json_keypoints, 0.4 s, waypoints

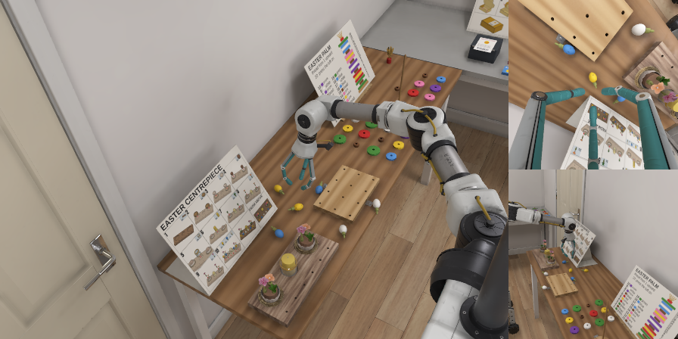R 642 -478 145, 13 11 -99, -14 99 9, 39, tips 0 -26 199, 22 13 200, -22 13 199. Base. Camera 21 509 1388, 45 -55 -70, -83 -55 -10
{"arm": {"points": [626.5, -491.1, 263.2, 646.3, -507.3, 142.4, 637.8, -449.5, 147.5], "thumb": [0.0, -25.7, 199.0], "index": [22.1, 12.9, 199.5], "middle": [-22.5, 12.9, 199.4]}, "base": [0.0, 0.0, 0.000]}

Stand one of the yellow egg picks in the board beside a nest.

{"arm": {"points": [634.5, -522.0, 190.0, 644.9, -518.2, 67.0, 666.8, -467.0, 84.3], "thumb": [0.0, -25.8, 198.9], "index": [22.2, 12.9, 199.5], "middle": [-22.6, 12.9, 199.3]}}
